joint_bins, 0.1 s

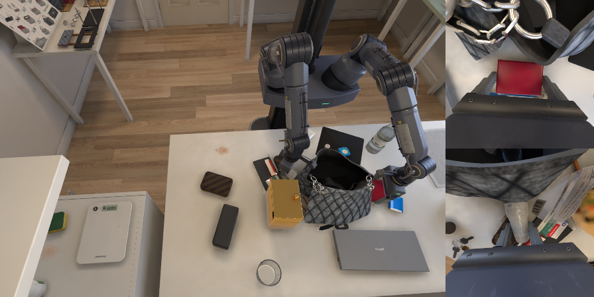R joints -12 53 -16 97 -14 32 -40, 489 -176 778, 0 0 -100, 81 -58 0, 34. L joints -20 75 -52 66 -135 -60 52, 599 190 774, -3 -14 -99, -98 20 0, 98. Torso joints 504. Base. Camera 962 -458 1746, -52 1 -85, 4 100 -1

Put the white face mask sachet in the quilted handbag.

128 128 128 128 128 128 128 71 128 128 128 128 128 128 128 221 128 128 128 128
